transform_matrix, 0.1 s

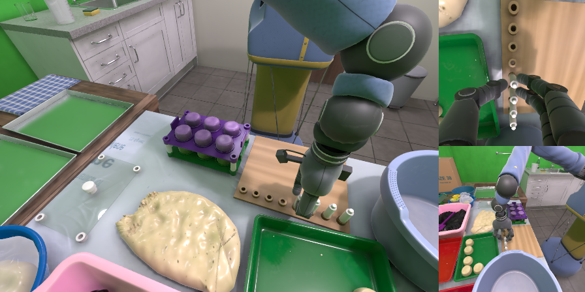R 825 74 70, -7 2 -100, -99 14 7, 15, tips 0 -20 177, 15 18 178, -15 18 178. Camera 1119 -45 520, -66 -20 -72, -27 96 -2
matrix: -0.141 -0.987 -0.071 0.825 -0.990 0.140 0.018 0.074 -0.008 0.073 -0.997 0.070; gripper: 0.015; thumb: 0.000 -0.020 0.177; index: 0.015 0.018 0.178; middle: -0.015 0.018 0.178

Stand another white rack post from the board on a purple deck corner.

matrix: -0.142 -0.988 -0.066 0.825 -0.990 0.141 0.016 0.074 -0.007 0.068 -0.998 0.062; gripper: 0.006; thumb: 0.000 -0.015 0.177; index: 0.015 0.014 0.178; middle: -0.015 0.015 0.178
